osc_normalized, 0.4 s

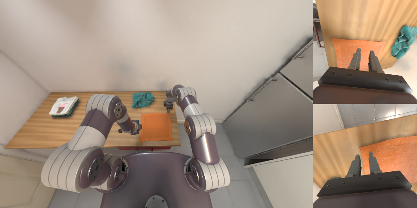R 558 -109 874, 0 -1 -100, -100 -2 0, 26. L 373 139 914, 43 -9 -90, 90 8 42, 26. Base. Head 0 52. Camera 18 0 1661, 62 0 -79, 0 -100 0

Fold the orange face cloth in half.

[0.000, 0.000, 0.000, 0.000, 0.000, 0.000, 0.44, 0.312, -0.019, -0.027, 0.054, 0.151, -0.014, 0.45, 0.000, 0.000, 0.000, 0.000, 0.000]
